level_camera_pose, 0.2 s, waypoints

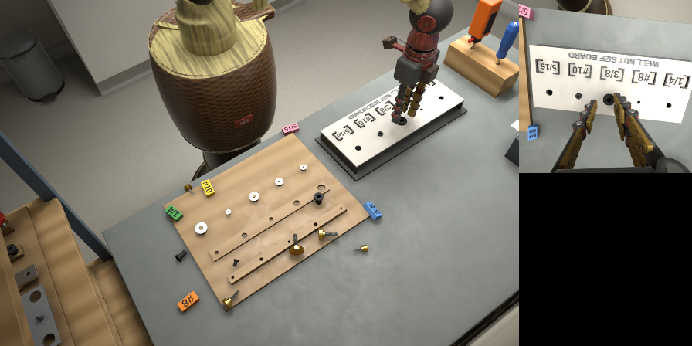R 287 802 735, -2 100 -2, 75 3 66, 35. Base. Camera 891, -8 81 58, 100 9 0
R572701434498600498575503566035 B500500500

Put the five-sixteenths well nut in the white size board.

R566699429498600498578503562035
